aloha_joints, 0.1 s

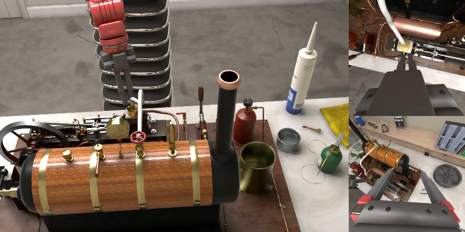R joints 64 25 -32 14 21 -33 156, 749 -207 1315, 60 51 -62, 54 -83 -16, 80. L joints 0 11 -29 27 -71 -36 4, 615 108 1060, 34 16 -93, 39 -92 -1, 8. Torso joints 842. Camera 1370 286 1782, -69 -5 -72, -5 100 -3
[-0.004, 0.185, -0.504, 0.464, -1.238, -0.624, 0.073, 0.10, 1.117, 0.431, -0.556, 0.246, 0.361, -0.580, 2.726, 1.00, 0.842]

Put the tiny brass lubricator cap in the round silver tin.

[0.000, 0.208, -0.481, 0.422, -1.271, -0.644, 0.494, 0.08, 1.117, 0.431, -0.556, 0.246, 0.361, -0.580, 2.726, 1.00, 0.842]
